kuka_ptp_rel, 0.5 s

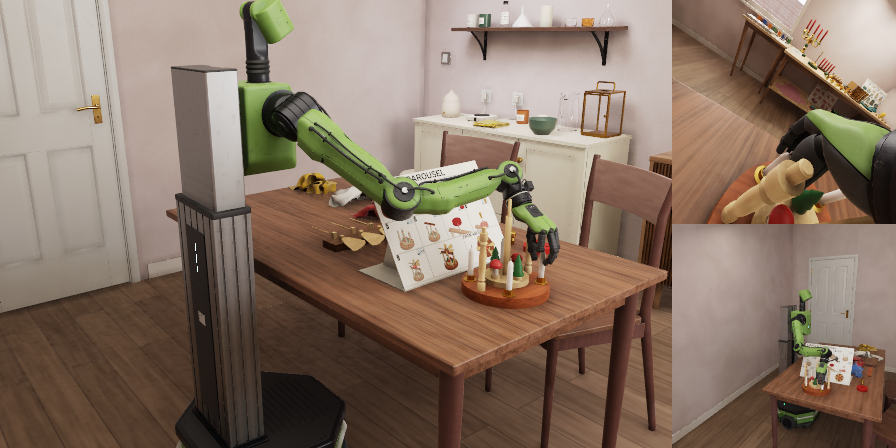R joints 30 45 66 -89 71, 494 -629 97, 1 -6 -100, -3 -100 6, 26, tips 15 26 124, 24 68 126, 6 68 126, -10 41 63. Torso joints 648. Base. Camera -780 -1621 672, 53 80 -30, 83 -56 -2

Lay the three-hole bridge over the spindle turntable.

PTP_REL {A1 0.79, A2 0.46, A3 1.26, A4 -2.30, A5 -0.13}
GRIP(26.5)
SET_index({index_x 0.0, index_y -0.4, index_z -1.0})
SET_ring({ring_x 0.0, ring_y -0.2, ring_z 1.0})
